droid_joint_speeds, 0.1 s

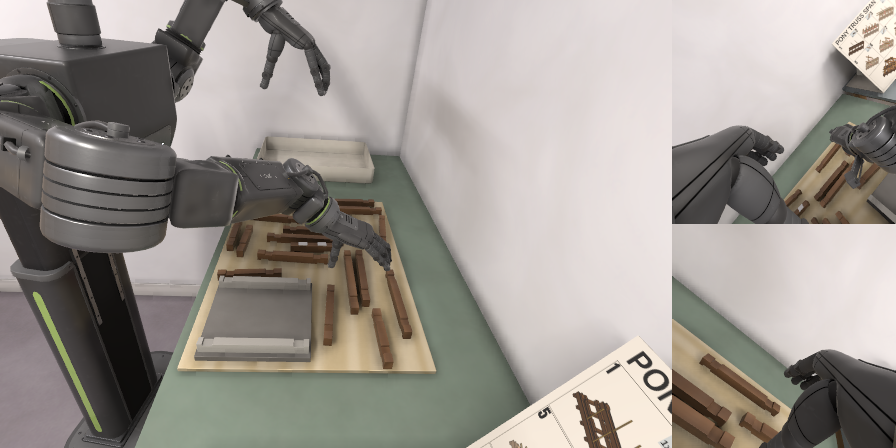R joints 97 34 -114 111 36 -58 94, 559 -67 146, 17 8 -98, 98 13 18, 81, tips 13 -10 103, 18 89 104, 3 90 105, -11 90 102, -24 88 86. L joints 153 23 -112 114 108 -71 84, 411 18 428, 0 0 -100, -100 0 0, 81, tips 13 10 103, 18 -89 104, 3 -90 105, -11 -90 102, -24 -88 86. Torso joints 775. Base. Camera 557 -619 556, -7 85 -52, 99 13 8

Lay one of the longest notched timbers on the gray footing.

[0.18, -0.10, -0.20, 0.01, 0.02, 0.05, 0.11, 0.00, 0.000, 0.000, 0.000, 0.000, 0.000, 0.000, 0.000, 0.000, 0.000, 0.000, 0.000, 0.000, 0.000, 0.000, 0.000, 0.01, 0.00, 0.01, -0.03, 0.03, -0.03, -0.04, 0.00, 0.000, 0.000, 0.000, 0.000, 0.000, 0.000, 0.000, 0.000, 0.000, 0.000, 0.000, 0.000, 0.000, 0.000, 0.000, -0.014, 0.000, 0.000, 0.00]
